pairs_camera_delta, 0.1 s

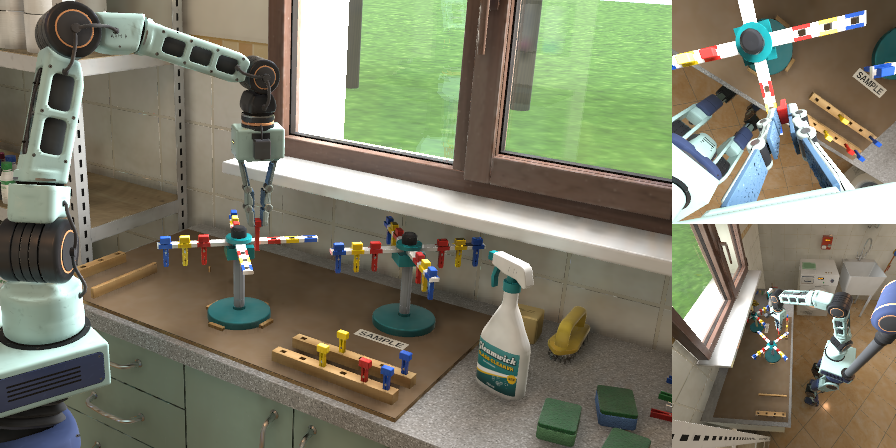R -158 -18 1594, -4 94 33, 96 -6 28, 13. Base. Camera 1695, 4 -94 -33

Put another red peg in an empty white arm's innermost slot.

position x=-26 y=-4 z=+15 rotation rx=+0.1 ry=+2.7 rz=+1.4 grip=-13
